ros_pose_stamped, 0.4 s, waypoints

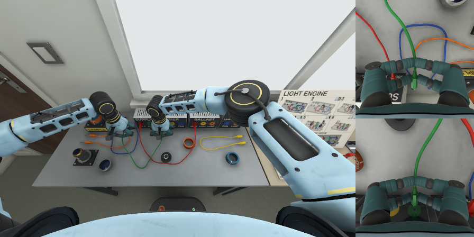R 456 82 31, 1 0 -100, -2 100 0, 0, tips 19 -4 106, 19 5 106, -19 11 107, -19 -11 107. L 432 267 70, 1 0 -100, 0 100 0, 0, tips 19 4 106, 19 -5 106, -19 -11 106, -19 11 107. Base. Head 0 52. Camera 129 2 591, 61 0 -79, 0 -100 0
right_pose: {position: {x: 0.4555, y: 0.0820, z: 0.0312}, orientation: {x: -0.008, y: 1.000, z: -0.002, w: 0.003}}
right_gripper: {position: 0.0000}
right_thumb: {thumb_x: 0.0186, thumb_y: -0.0043, thumb_z: 0.1064}
right_index: {index_x: 0.0186, index_y: 0.0054, index_z: 0.1063}
right_middle: {middle_x: -0.0186, middle_y: 0.0107, middle_z: 0.1069}
right_ring: {ring_x: -0.0186, ring_y: -0.0113, ring_z: 0.1069}
left_pose: {position: {x: 0.4319, y: 0.2666, z: 0.0704}, orientation: {x: 0.000, y: 1.000, z: -0.001, w: 0.003}}
left_gripper: {position: 0.0000}
left_thumb: {thumb_x: 0.0186, thumb_y: 0.0044, thumb_z: 0.1065}
left_index: {index_x: 0.0186, index_y: -0.0053, index_z: 0.1062}
left_middle: {middle_x: -0.0186, middle_y: -0.0111, middle_z: 0.1064}
left_ring: {ring_x: -0.0186, ring_y: 0.0109, ring_z: 0.1066}
base: {forward: 0.0000, left: 0.0000, turn_left: 0.000}
head: {pan: -0.002, tilt: 0.906}

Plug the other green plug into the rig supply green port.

right_pose: {position: {x: 0.4790, y: 0.0819, z: 0.0319}, orientation: {x: -0.006, y: 1.000, z: -0.002, w: 0.005}}
right_thumb: {thumb_x: 0.0186, thumb_y: 0.0076, thumb_z: 0.0961}
right_index: {index_x: 0.0186, index_y: -0.0124, index_z: 0.0883}
right_middle: {middle_x: -0.0186, middle_y: -0.0092, middle_z: 0.0886}
right_ring: {ring_x: -0.0186, ring_y: 0.0087, ring_z: 0.0885}
left_pose: {position: {x: 0.4319, y: 0.2668, z: 0.0704}, orientation: {x: 0.001, y: 1.000, z: -0.002, w: 0.004}}
left_thumb: {thumb_x: 0.0187, thumb_y: -0.0072, thumb_z: 0.0963}
left_index: {index_x: 0.0186, index_y: 0.0122, index_z: 0.0886}
left_middle: {middle_x: -0.0186, middle_y: 0.0083, middle_z: 0.0881}
left_ring: {ring_x: -0.0186, ring_y: -0.0089, ring_z: 0.0881}
base: {forward: 0.0001, left: 0.0001, turn_left: 0.000}
head: {pan: -0.004, tilt: 0.906}
